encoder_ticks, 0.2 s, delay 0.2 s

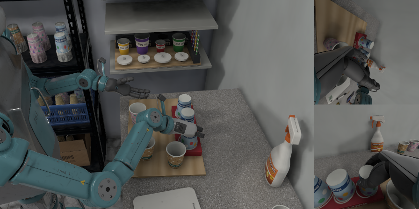R joints 47 14 -53 80 -2 -65 115, 637 -78 1027, 50 47 -73, 69 -72 0, 46, tips 15 16 125, 21 75 125, 4 79 125. L joints 2 23 -19 121 31 -30 149, 488 107 1135, 60 -67 43, -58 0 81, 88, tips 15 5 124, 21 -98 125, 4 -98 125. Torso joints 438. Base. Camera 263 -729 1812, 25 70 -67, 94 -33 1
2579,2211,1446,2963,2025,1304,3351,46,15,16,125,21,75,125,4,79,125,2072,2305,1834,3421,2403,1711,3742,88,15,5,124,21,-98,125,4,-98,125,438,0,0,2048

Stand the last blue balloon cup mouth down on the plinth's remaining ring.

2584,2198,1445,2948,2021,1306,3352,44,15,17,125,21,75,125,4,78,125,2072,2305,1834,3421,2403,1711,3742,88,15,5,124,21,-98,125,4,-98,125,438,0,0,2048
